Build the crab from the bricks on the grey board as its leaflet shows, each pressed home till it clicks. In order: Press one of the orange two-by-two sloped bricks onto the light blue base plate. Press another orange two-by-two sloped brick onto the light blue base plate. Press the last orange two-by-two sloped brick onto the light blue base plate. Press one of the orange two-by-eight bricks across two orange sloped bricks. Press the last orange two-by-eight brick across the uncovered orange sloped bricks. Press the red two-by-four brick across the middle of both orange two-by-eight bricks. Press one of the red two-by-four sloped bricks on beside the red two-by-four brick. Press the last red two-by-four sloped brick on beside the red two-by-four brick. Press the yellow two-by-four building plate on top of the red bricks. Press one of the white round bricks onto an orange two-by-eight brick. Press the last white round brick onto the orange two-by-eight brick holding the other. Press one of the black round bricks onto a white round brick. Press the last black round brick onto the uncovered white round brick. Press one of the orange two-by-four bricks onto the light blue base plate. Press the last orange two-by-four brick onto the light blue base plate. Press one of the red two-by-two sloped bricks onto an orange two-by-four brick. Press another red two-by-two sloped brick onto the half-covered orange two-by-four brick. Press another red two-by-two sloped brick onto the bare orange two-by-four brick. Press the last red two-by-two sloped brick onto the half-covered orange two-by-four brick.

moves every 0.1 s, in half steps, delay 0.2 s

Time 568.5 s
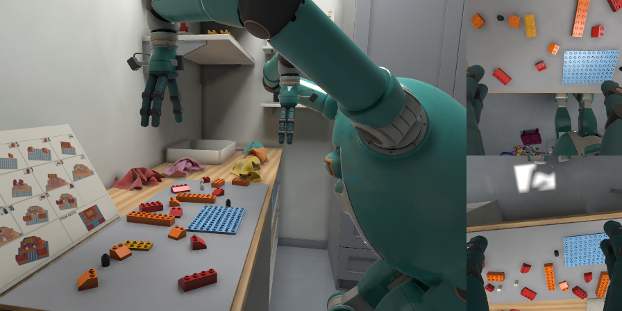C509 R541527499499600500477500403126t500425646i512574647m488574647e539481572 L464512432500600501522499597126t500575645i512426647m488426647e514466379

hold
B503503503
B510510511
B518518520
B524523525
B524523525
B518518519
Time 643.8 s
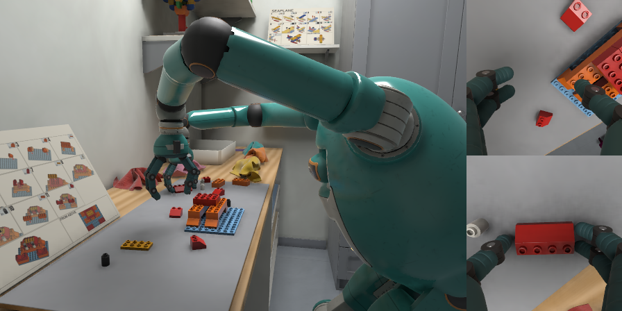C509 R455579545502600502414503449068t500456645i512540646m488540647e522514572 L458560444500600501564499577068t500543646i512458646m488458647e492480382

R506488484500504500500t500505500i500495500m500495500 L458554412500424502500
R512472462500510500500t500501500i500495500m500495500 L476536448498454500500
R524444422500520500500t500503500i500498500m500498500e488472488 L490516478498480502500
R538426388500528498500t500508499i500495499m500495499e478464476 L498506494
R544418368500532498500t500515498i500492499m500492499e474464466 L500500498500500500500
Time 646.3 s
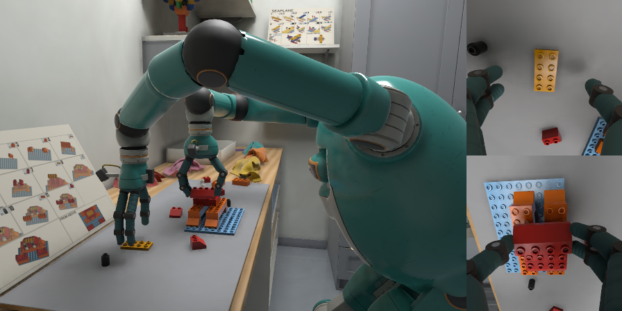C509 R480560463503600500401503516059t500460645i512536646m488536646e503506534 L448572424500600500509500600112t500566647i512437649m488435649e494484373

Lt500505499
hold
Lt500496500i500504500m500505500
R500504500500502500500 Lt500488500i500512500m500512500
R498508500500504502500
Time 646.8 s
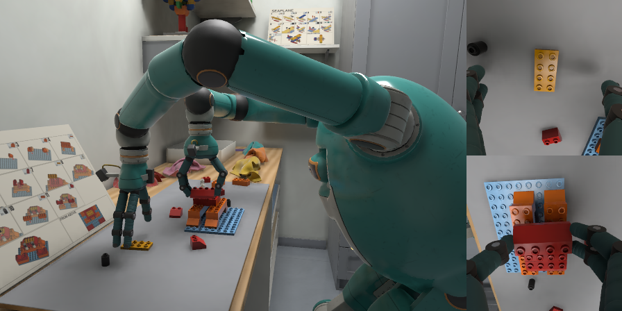C509 R480560463503600500401503516059t500460645i512536646m488536646e503506534 L448572424500600500509500600126t500575646i512427647m488427647e494484373

R498514500 Lt500491499i500510499m500510499
R500518500500502502500 Lt500493499i500510499m500510499
R500520500 Lt500494500i500511500m500511500
R500518500e500504502 Lt500494500i500512500m500512500
R500514502e500502502 Lt500493500i500512498m500512499
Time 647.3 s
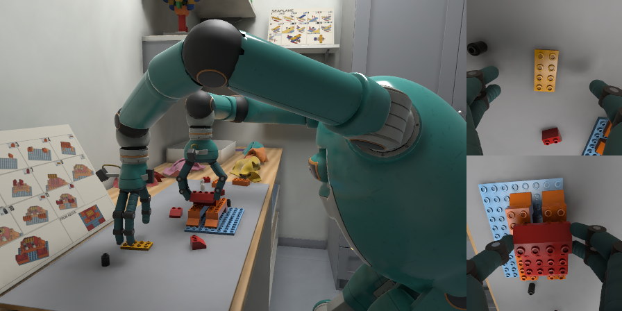C509 R480564463502600500402502518059t500460645i512536646m488536646e503508534 L448572424500600500509500600095t500559646i512447647m488446647e494484373

R500512504e502504508 Lt500492500i500512494m500512495
R502514504 Lt500492499i500513488m500512489
R500514502 Lt500492500i500513486m500513485
R500508500 Lt500491496i500510489m500511488
Lt500491493i500503495m500504494
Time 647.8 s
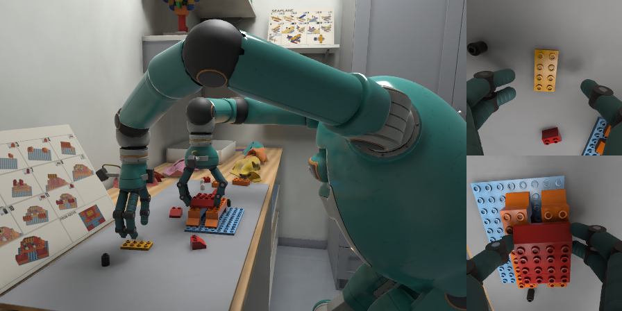C509 R480567464501600500402501518059t500460645i512535646m488535646e503509535 L448571424500600500509500600063t500547645i512468634m488467634e494484373

Lt500490489i500502498m500502498
Lt500488487i500501500m500501500
Lt500492496i500503499m500503499
Lt500502500i500501500m500501500
Lt500501498
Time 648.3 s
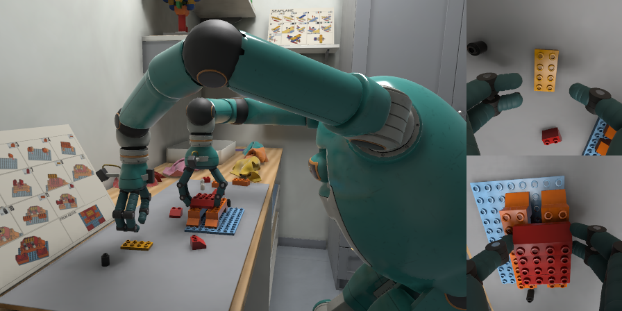C509 R480567464501600500402501518059t500460645i512535646m488536646e503510535 L448572424500600500509500600044t500532632i512471631m488471631e494484373

Lt500499495
Rt500507499i500494499m500495499 Lt500496496
R498504500t500500499i500499500m500499500 Lt500498500i500502500m500502500
R498502500t500498500i500501500m500501500 Lt500498500i500499500m500499500
R498498500t500498500i500503500m500503500 Li500499500
R498488500t500497500i500504500m500504500 Lm500499500
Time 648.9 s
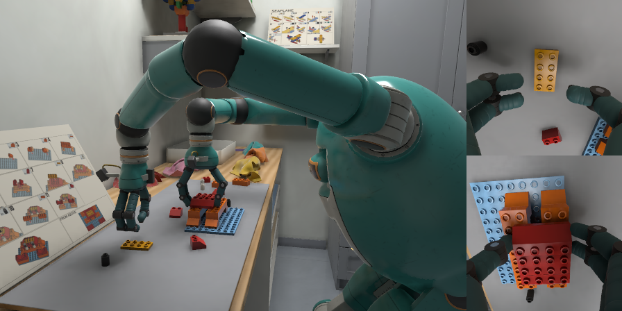C509 R480567464502600500402502518062t500457645i512536646m488536646e503510535 L448572424500600500509500600042t500531630i512472630m488472630e494484373

R498474500t500498500i500504500
R498468500500498502500
R500470500502498502500i500503500m500503500
R486480502502498502500t500501500
R464490502502498502500
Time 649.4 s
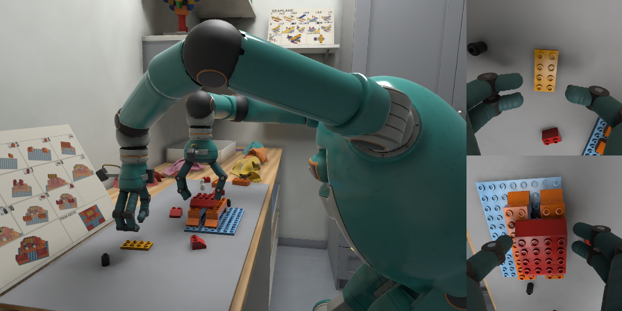C509 R479561464501600500402501517068t500455645i512540646m488540646e503506534 L448571424500600500509500600042t500530630i512471630m488471630e494484373

R454500504
R460504502
R474510502500500502500
R488514500
R498520500
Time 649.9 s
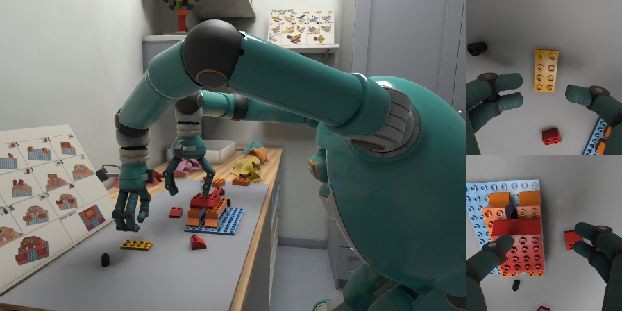C509 R470562465499600501401499517069t500456645i512542646m488542646e502506531 L448571424500600500509500600042t500530630i512471630m488471630e494484373

R500524500
R500526500t500500501
R500530502t500501501
R500532502
hold
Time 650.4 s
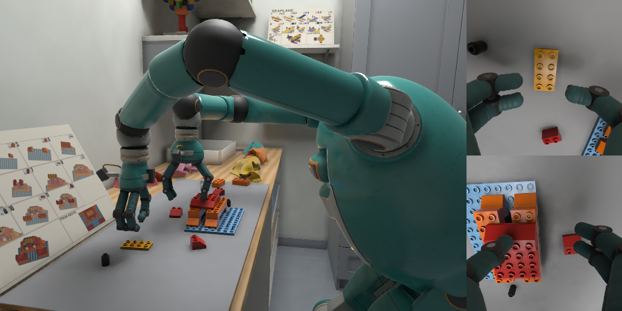C509 R470564465500600500401500516069t500456645i512542646m488542646e502508531 L449571424500600500509500600042t500530630i512471630m488471630e494484373

R500514502t500501502e500496502
R500490502
R500478502502500506500t500500502
R500480500
Rt500499500
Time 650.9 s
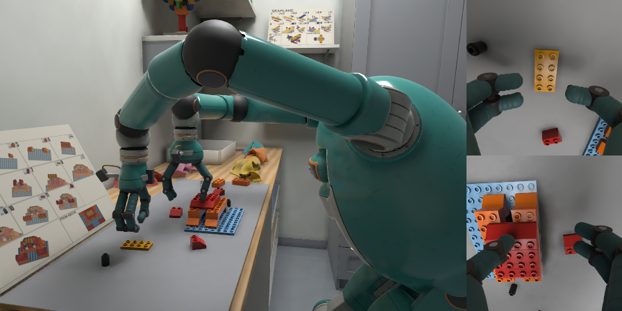C509 R470561465500600501401500516068t500457646i512542646m488542646e502506531 L448572424500600500509500600042t500530630i512471630m488471630e494484373

Rt500500499
hold
R500494510500494500500t500507499i500491500m500491500 L500504502t500494500i500505500m500505500
R500484528500484502500t500512500i500488501m500488501 L500514504
R498474562498462502500t500512500i500488501m500488501 L500526504i500505500m500505500
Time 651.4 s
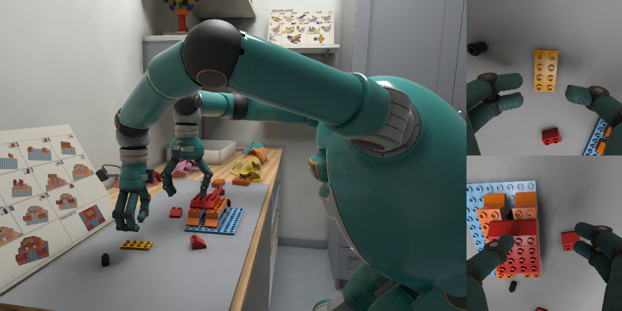C509 R470561465499600501401499514066t500458646i512540646m488541646e502505532 L448572424500600500509500600040t500529630i512472630m488472630e494484373

R498468606496436504500t500512500i500488500m500488500 L500536502i500505500m500505500
R496474636496418504500t500503499i500497499m500498499e544490622 L500540502t500498500i500505500m500505500
R496488646496410504500t500507498i500494498m500494498e556494622 L500538502i500505500m500505500
R496498646496408502500t500501500i500499500m500499500e562502610 L498528500t500497500i500505500m500505500
R496500644496408502500t500506499i500496500m500495500e568506600 L500518498t500497500i500505500m500505500
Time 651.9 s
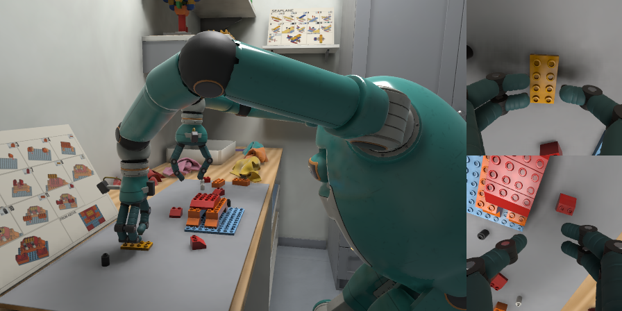C509 R470554497497600497414496449036t500473645i512526646m488526646e512503557 L448581425500600500509500600026t500523630i512480630m488480630e492489375

R496500640496410502500t500509498i500493499m500493499e568502584 L500510500t500496500i500505500m500505500
R496500636496412500500t500500501i500500501m500500501 L502506500500502500500t500501499i500505500m500500501
R494506634496414498500t500503500i500497500m500497500 Lt500498498i500501500m500501500
R494524634496414498500t500496502i500502501m500502501 Lt500494496i500503498m500503498
R494538634496416500500 Lt500491496i500504498m500505498
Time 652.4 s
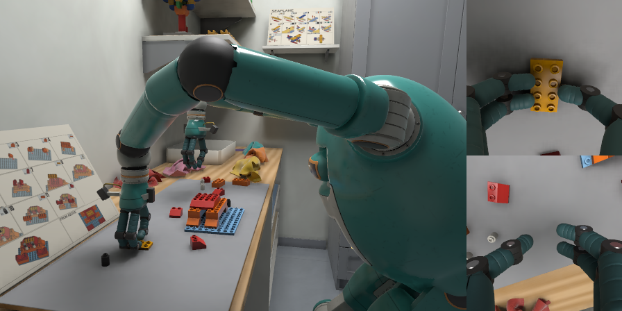C509 R469555535503600491477492403028t500478645i512522646m488522646e529504578 L448582424500600500510500599022t500523630i512484630m488483630e492490375

R494558634498416498500
R494574630498416498500t500499500e518520514 L502502502t500491496i500506498m500506498
R496564598500434498500 L508492508500508500500
R498540562500458500500 L518476520500522500500
R498516528502480502500 L536448548500548500500
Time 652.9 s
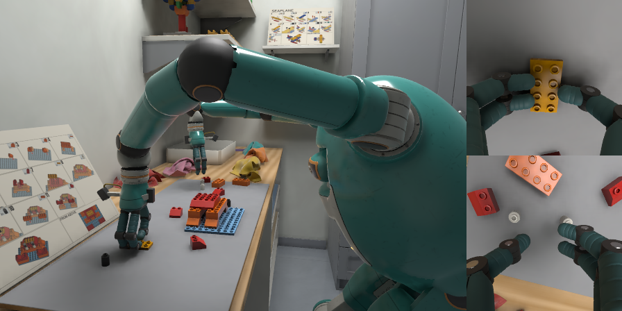C509 R469570565511599492539489409031t500475646i512523647m488523647e536509584 L449582425500600500512500599022t500522630i512483630m488483630e492490375

L556428574498576500500
R500500500500498500500 L570422592498594500500e502458534
L576426600500602500500e502456544
L576448600500602500500
L576474598498602500500
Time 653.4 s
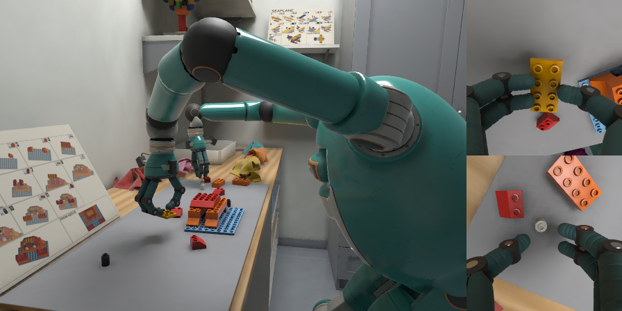C509 R469572568512599494547489413031t500475645i512523647m488523647e536511584 L466563448498600500580501561022t500522630i512483630m488483630e493480381

L574494594498598498500
L568504590500592498500e488506568
L550510566502568500500
L528512536502540500500
L512508514
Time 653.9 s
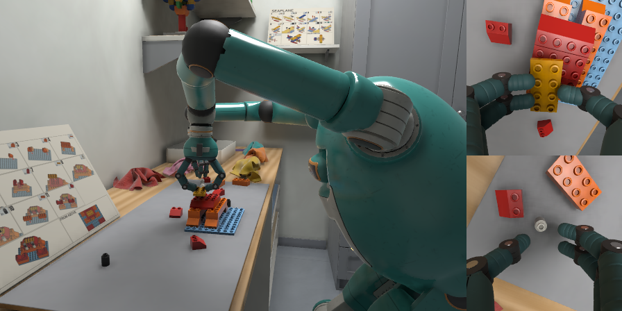C509 R469572568511599494547489413031t500475645i512523647m488523647e536511584 L482562468498600501600502491022t500522630i512483630m488483630e490480398

L502504504500504498500
hold
L500500500
hold
hold
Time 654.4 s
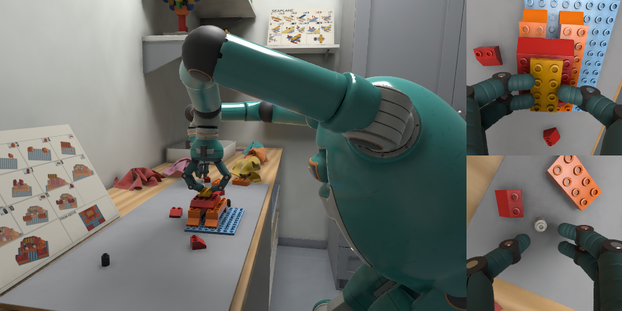C509 R469572568511599494547489413031t500475645i512523647m488523647e536511584 L483563470499600501599501484022t500522630i512483630m488483630e490481399

L498504500
L498508500502500500500
L498510500
L498508500
L498510500
L500510500
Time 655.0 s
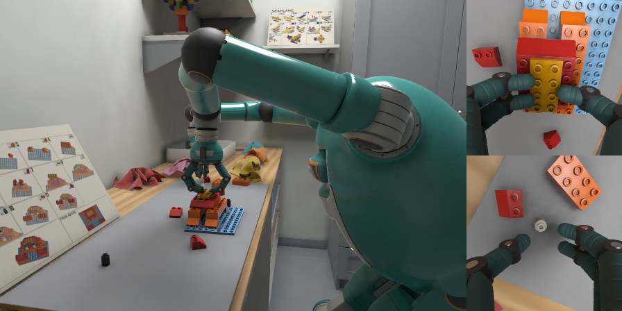C509 R469572568511599494547489413031t500475645i512523647m488523647e536511584 L483565470500600502599501484022t500522630i512483630m488483630e489482399

L500508500
L500508500500500498500
hold
hold
L500504500t500493497i500505498m500505499
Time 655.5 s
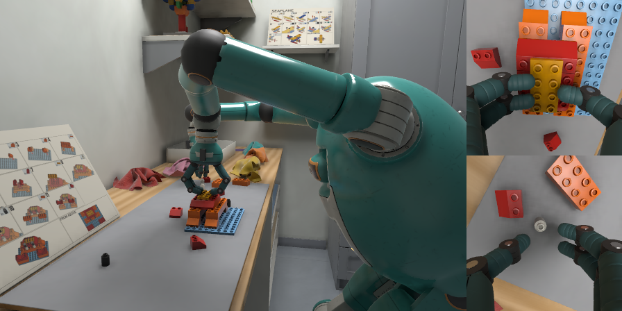C509 R469572568511599494547489413031t500475645i512523647m488523647e536511584 L483565470500600503599500484022t500522630i512483630m488483630e489483399

Lt500498499i500502500m500502500
L500502500t500501500i500499500m500499500
Lt500502500i500498500m500498500
L500500500t500504500i500496500m500496500
L500498500t500505500i500495500m500495500
L500492500i500490501m500491501
L500484500i500493501m500494501
L496474502
L490470502i500499500
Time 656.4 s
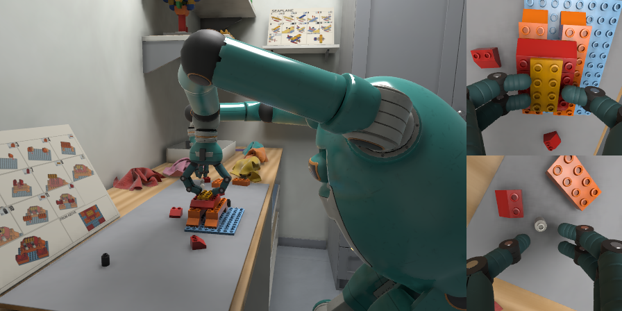C509 R469572568511599494547489413031t500475645i512523647m488523647e536511584 L483564470500600502599500484034t500527630i512476630m488476630e489482399

L480474502498500498500
L474482504
L474490504498500498500t500499500
L478496504
L488500502
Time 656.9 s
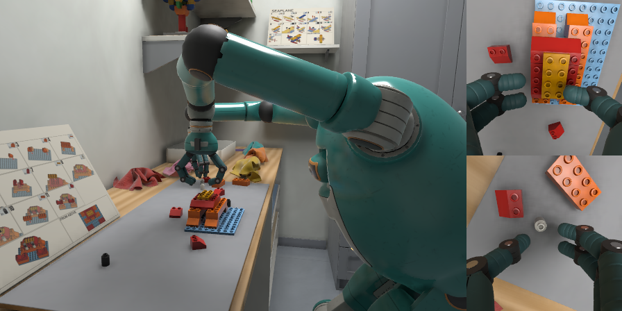C509 R469572568511599494547489413031t500475645i512523647m488523647e536511584 L478558471501600502599499483037t500528630i512474631m488474631e490481400

hold
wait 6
Lt500502502i500498502m500498502
Lt500511509i500488510m500488510
Lt500527516i500471516m500470516
Lt500538514i500464514m500463514
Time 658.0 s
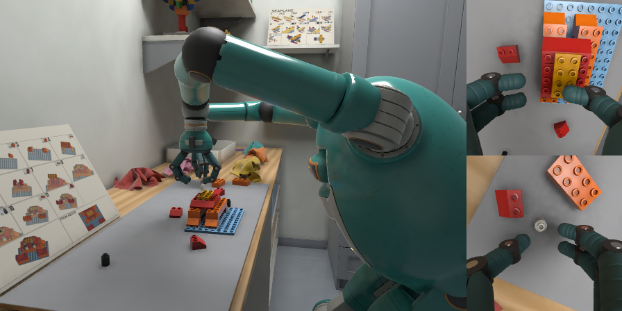C509 R469572568511599494547489413031t500475645i512523647m488523647e536511584 L476558471501600501599499484042t500530633i512471634m488471634e489481400

Lt500535507i500469507m500468507
Lt500522500
Lt500511499i500488499m500489499
hold
Li500496499
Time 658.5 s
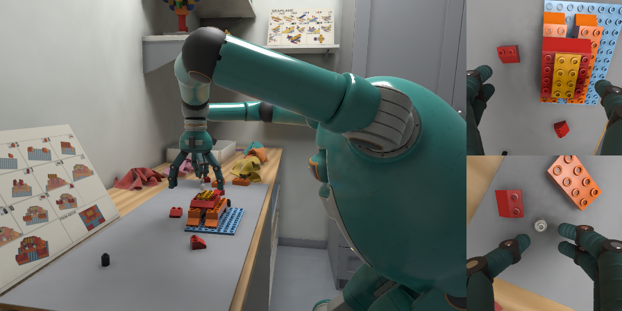C509 R469572568511599494547489413031t500475645i512523647m488523647e536511584 L476558471501600501599499484124t500572646i512431647m488431647e489481400

hold
R500504502t500505500i500495500m500495500 Lt500491500i500509500m500509500
R502512504 L500498500t500488500i500512500m500512500
R502522506t500505500i500495500m500495500 Li500512500m500511500
R500530504t500505500i500495500m500495500 Lt500492499i500511499m500510499
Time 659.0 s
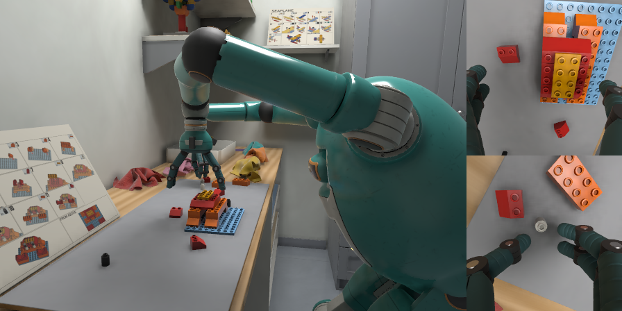C509 R469573569512599494547489413025t500479645i512520647m488521647e536511584 L476558471501600501599499484116t500567646i512434647m488434647e489481400

R500526500t500505500i500495500m500495500 Lt500493500i500511500m500511500
R500518500t500505500i500495500m500495500 Lt500494500i500512500m500511500
R500508500t500505500i500495500m500495500 Lt500494500i500512500m500512500
Rt500505500i500495500m500495500 Lt500493500i500512500m500512500
Rt500499500i500499500m500495500 Lt500493500i500512500m500512500
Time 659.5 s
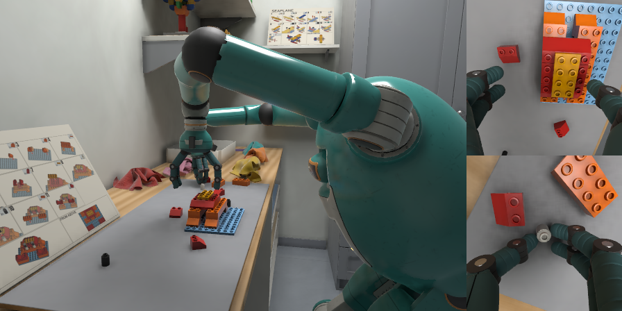C509 R469578569512599494547489413012t500485646i512514647m488514647e536513584 L476558471501600501599499484089t500557646i512451647m488450647e490481400

Rt500499500m500495500 Lt500492500i500512500m500512500
R500498500i500500499m500495500 Lt500491500i500512500m500512500
R500494500m500495500 Lt500491500i500511500m500512500
R500486500t500504499i500496499m500498499 Lt500491500i500505500m500505500
R500478500t500509497i500492498m500496498 Lt500491500i500505500m500505500
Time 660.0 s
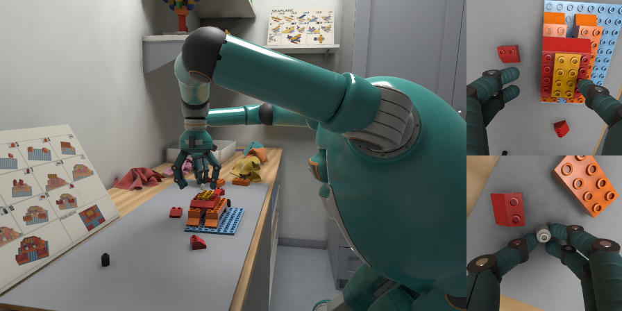C509 R469578569512599494547489413009t500485646i512514647m488507647e536513584 L476558471501600501599499484060t500545646i512468647m488467647e489481400

R500476500t500513494i500489496m500494496 Lt500488500m500503500
R500476500t500512494i500489495m500494496 Lt500499500i500501500m500502500
R500480500t500511495i500487495m500495497 L500502500t500496499i500505499m500505499
R500484500t500510496i500486495m500497499 L500506500t500495499i500501500m500501500e502494504
R500492500 L500512500t500494499i500503500m500503500e500498508
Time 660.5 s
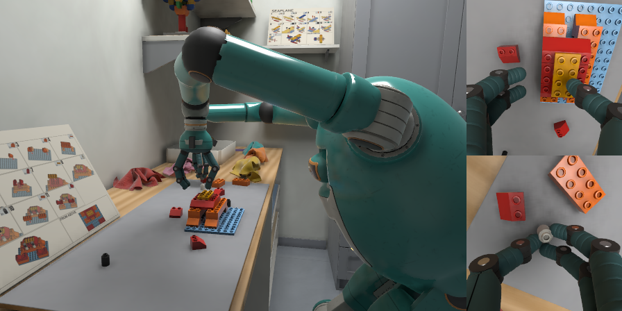C509 R469572569511599494547489413001t500489644i512514647m488500643e536511584 L476558471501600501599499484046t500535646i512472647m488472647e489481400

L502514500t500490498i500505499m500506499
L500514500t500499500i500499500m500501500
L500514500t500500501m500498500
L500516500t500502501
L500524500
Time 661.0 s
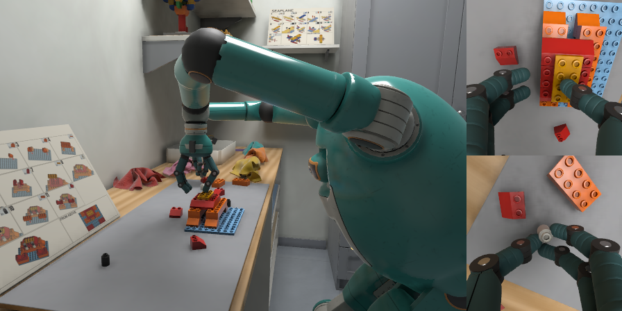C509 R469571569511599494547489413001t500489644i512514647m488500643e536510584 L476561471501600501599499484035t500527645i512475646m488475646e489482401

R500500502 L500532500t500502501
L498538500t500503502
Rt500509497i500485494 L498536500
L498536500t500504503
L500522500t500505503
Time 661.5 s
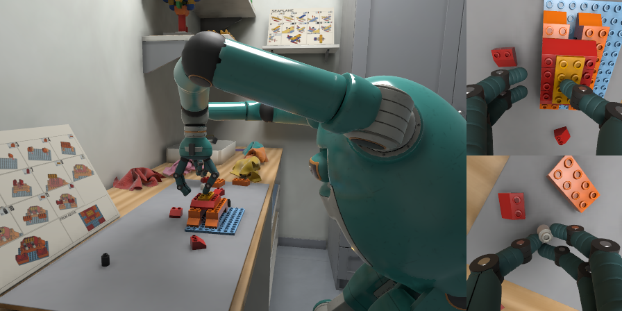C509 R470570569511599494547489413001t500489645i512514647m488500643e536510584 L476562471503600501599497483036t500526644i512473646m488473646e489483401

L500496500t500505504
L500484500t500506504
L500484500
Lt500503501
Lt500499499
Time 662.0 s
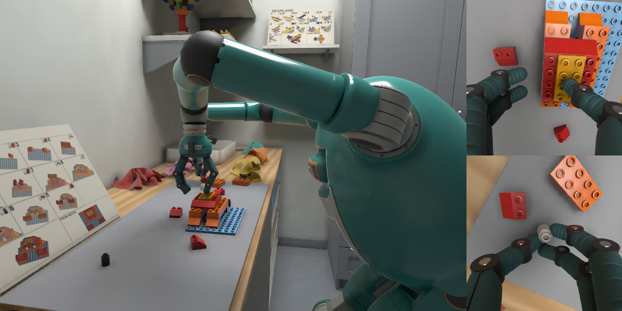C509 R469571569512599494547489413001t500489645i512514647m488499643e536510584 L476560471502600501599498483041t500531647i512473646m488473646e489482401

Lt500497498
hold
R502498496500498500500 L500498498500498500500t500493499i500504500m500504500
R506488482500490500500 L494490488500490500500t500496499i500502500m500502500
R512474458500474500500i500484494 L484484474500476500500t500492498i500505499m500505499
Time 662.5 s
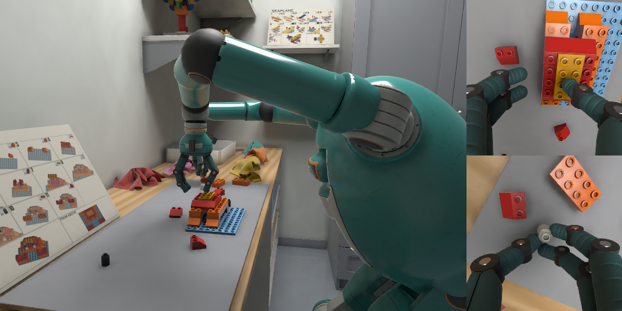C509 R469570569512599494548489413001t500489645i512514647m488499643e536510584 L476560471501600501599499484037t500528646i512474646m488474646e489482400

R524454416500448500500e492478494 L466482440500446502500t500498499i500501500m500501500e512478452
R534444378500424500500e482476486 L450484408500418504500t500494498i500504499m500504499
R540456358500412500500e466488474 L440488388500402504500t500501501i500501501m500501501
R544478352500406498500e456498464 L434496382498396504500t500497500i500502500m500502500
R544496354500406498500e446504452 L432500382498394502500t500503502i500499501m500499501
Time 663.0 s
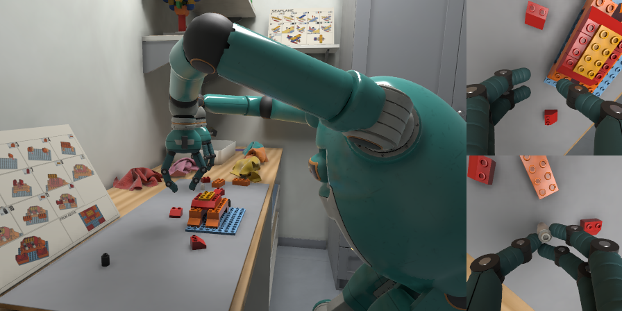C509 R477559540513599502589489457001t500489645i512513647m488499643e532506582 L464556450499600501588501548026t500522644i512478646m488478646e493477386

R542500354500408498500 L434502384498392502500t500502501i500500501
R544502352500408498500e434504428 L434516382496392502500i500499500
R542500354500408498500e434488416 L434530384494394502500t500501500
R542500356500408498500e436486404 L436554390496398500500
R542500356498410498500e440496392 L440572398496406500500
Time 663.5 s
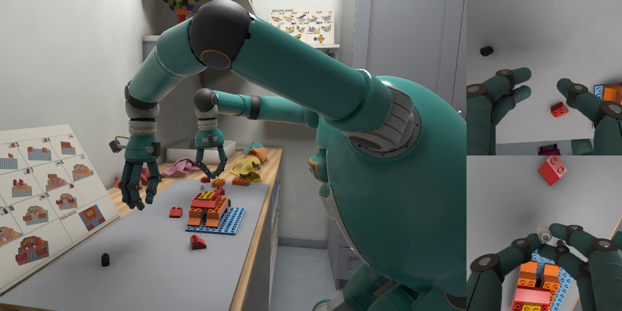C509 R488559501508599513590487541001t500489645i512513647m488499643e516506564 L446560418500600496507504600029t500524646i512477647m488477647e497479372

R538498372498420498500e452488394 L458562426496434502500
R532494394500434500500e468470412 L476538460498462502500i500501500
R522498438500460500500 L492514486
R508504476498484500500 L498504498
hold
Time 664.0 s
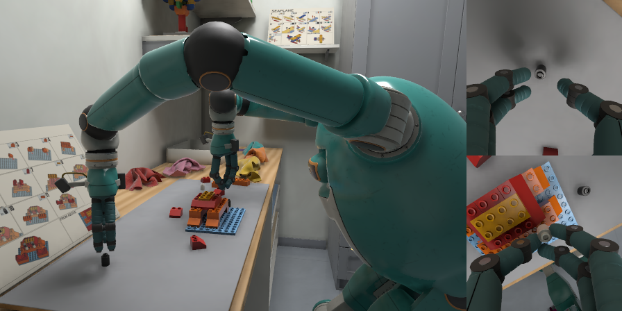C509 R495558475501599516554486583001t500489645i512513647m488499643e504501539 L438572404502600495465506593029t500524646i512478646m488477647e495486370

L500500502500500500500
hold
hold
R502504500500498502500 L500500500
R502510500500494502500
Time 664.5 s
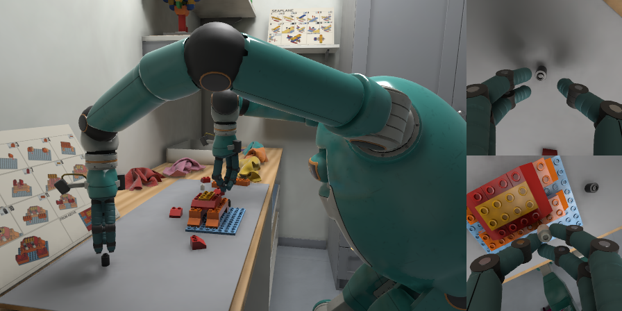C509 R495559474501599515553487584001t500489645i512513647m488499643e504502539 L438572405502600495465506593029t500524646i512478646m488477647e495486370

R502516500500494502500i500484493
R500518500
R500518500
R500518500
R498516500
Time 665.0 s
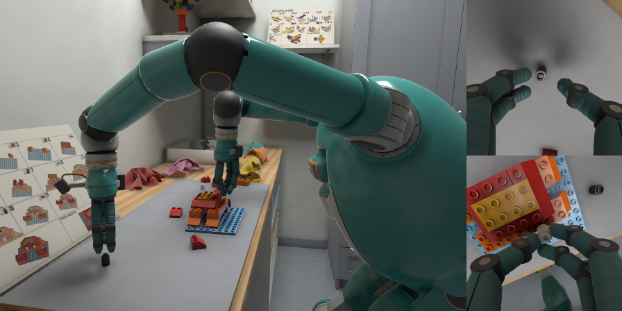C509 R495563474499599515550488586001t500488645i512513647m488499643e504504539 L438572405502600495465506593029t500524646i512478646m488477647e495486370

R494514500
R496514500
R498514500
R500510500
hold
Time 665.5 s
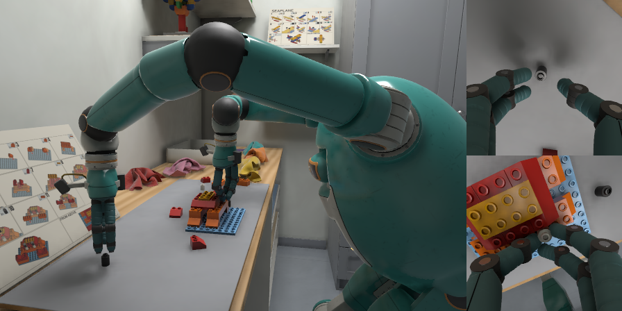C509 R495567474499599515550488586000t500489645i512513647m488499643e504506539 L438572405502600495465506593029t500524646i512478646m488477647e495486370

hold
Rt500504499i500491497
Rt500499500i500499500m500499500
R502502502t500498500i500501500m500502500
R504496504t500497500i500502500m500503500
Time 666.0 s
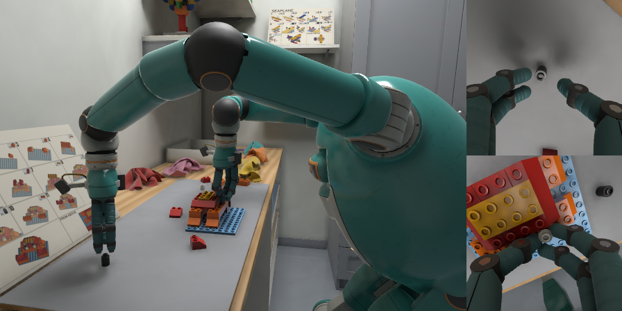C509 R495567474499599515550488586001t500489645i512514647m488499643e504506539 L438572405502600495465506593029t500524646i512478646m488477647e495486370

R504490504t500496500i500503499m500505500
R504484504t500492500i500507499m500514502
R504476510496500500500t500484500i500514500m500523503
R504472516490500500500t500487500i500510500m500521503
R504480526484500500500t500492500m500515502
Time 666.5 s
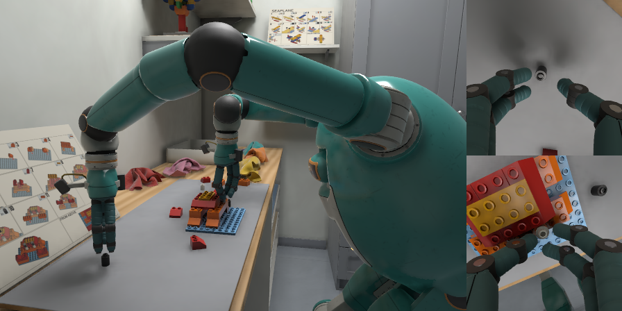C509 R496563475499599514550489586020t500479645i512521647m488512644e505505541 L438572405502600495465506593029t500524646i512478646m488477647e495486370

R504492532482500498500
R504502526486500498500
R502506516492498498500m500502500
R500510506
R500512502498500500500
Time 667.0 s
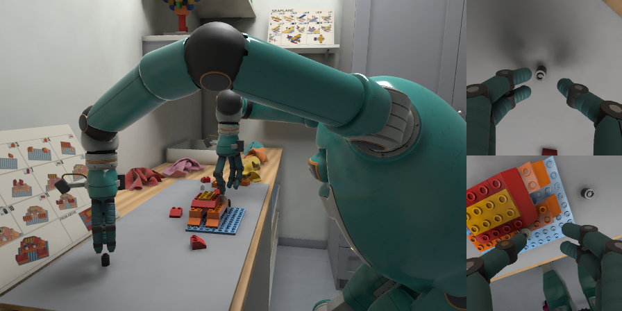C509 R497562482500600501550499587039t500471645i512527647m488526646e510506554 L438572405502600495465506593029t500524646i512478646m488477647e495486370

R500518500
R500522500e500504500
R500524502
R502528504
R502528504t500498502
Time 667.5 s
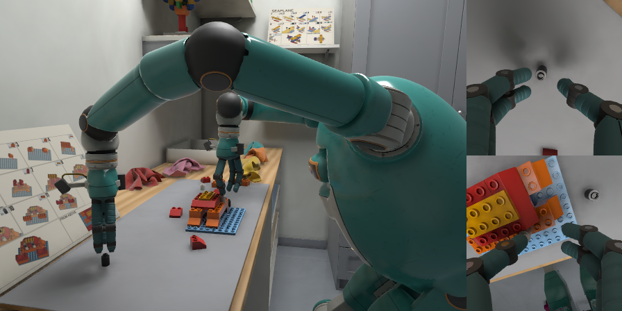C509 R496564481498600499550502587037t500474644i512527647m488527646e510507555 L439572404502600495465506593029t500524646i512478646m488477647e495486370

R502524506t500497503
R504504506t500496504
R504484506t500495504
R502484504t500496503
R500490500t500499501
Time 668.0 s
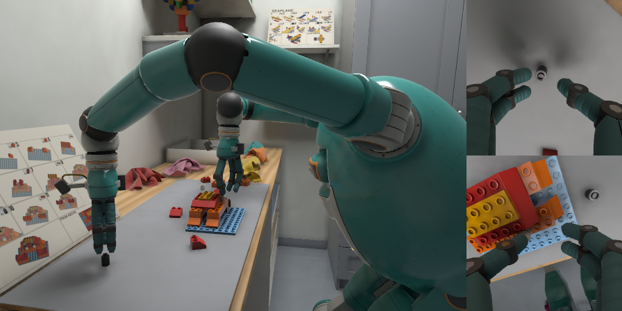C509 R497562482499600499550501587040t500471646i512527647m488527646e510506555 L438572405502600495465506593029t500524646i512478646m488477647e495486370

Rt500501499
Rt500502498
R498498504t500506498i500496500m500497500
R494490518502508500500t500507498i500497499m500498500
R484478538502518500500t500504500i500497500m500497500
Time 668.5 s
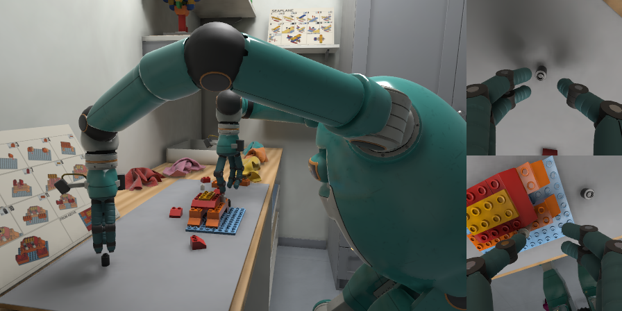C509 R497561482500600501550500587036t500473646i512526647m488526646e510505555 L438572405502600495465506593029t500524646i512478646m488477647e495486370

R470470576504536500500t500503499i500497499m500497499
R456470612506554498500t500507498i500493499m500494499
R450482632508562498500t500499500i500499500m500499500e556480574
R448498636508562498500m500501501e556486566
R446518634506562496500i500503501e550498554
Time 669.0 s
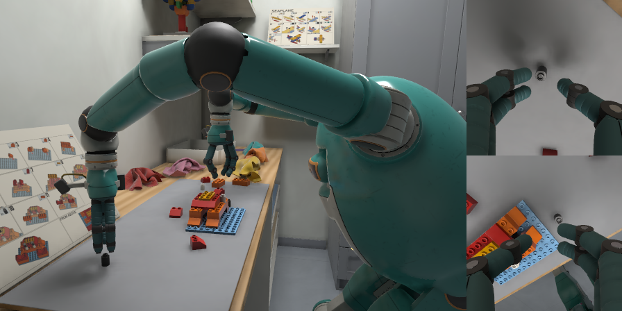C509 R488555505501600505578496562025t500480644i512521646m488521646e520501569 L438572405502600495465506593029t500524646i512478646m488477647e495486370

R444538636506564496500t500498501
R446562634506564496500
R450578626506560494500
R464564594504544496500
R478538554504526500500
